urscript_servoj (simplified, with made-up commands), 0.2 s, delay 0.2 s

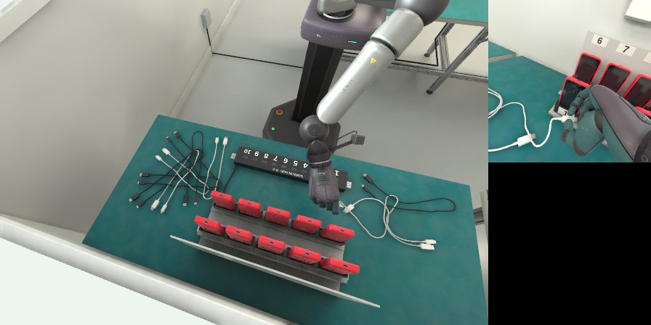R joints -31 75 -46 77 -48 -50 97, 730 168 95, 14 44 -89, 95 19 24, 1, tips 17 34 107, 18 57 110, 7 45 63, -10 43 56, -22 42 51. Torso joints 747. Base. Camera 985 17 754, -41 -21 -89, -35 93 -6
servoj([-0.5495, 1.3012, -0.7968, 1.3404, -0.8390, -0.8744, 1.6844])
rq_move(251)
set_thumb([0.017, 0.034, 0.107])
set_index([0.018, 0.057, 0.110])
set_middle([0.007, 0.045, 0.063])
set_ring([-0.010, 0.043, 0.056])
set_little([-0.022, 0.042, 0.051])
set_torso([0.747])
set_base([0.000, 0.000, 0.0000])

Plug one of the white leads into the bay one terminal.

servoj([-0.5356, 1.4136, -0.8858, 1.1452, -1.1352, -0.9228, 1.7242])
rq_move(254)
set_thumb([0.019, 0.054, 0.094])
set_index([0.023, 0.037, 0.095])
set_little([-0.021, 0.041, 0.052])
